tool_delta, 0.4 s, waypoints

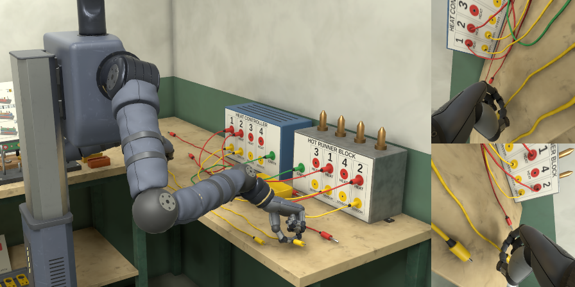R 198 672 1320, 29 86 -43, 83 0 56, 0, tips 18 38 107, 19 52 108, 7 45 63, -10 42 56, -22 42 51. L -207 672 1951, -27 86 44, -86 -1 -52, 0, tips 18 -39 106, 19 -52 108, 7 -44 69, -10 -41 61, -22 -40 55. Base. Camera 1542, 0 29 96, 100 0 0

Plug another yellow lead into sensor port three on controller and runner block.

R510546420482502467500t502518489i504483488m500500500r500500500l500500500 L500453426518502532500t500496498i501505497m500500500r500500501l501501501 B500500500
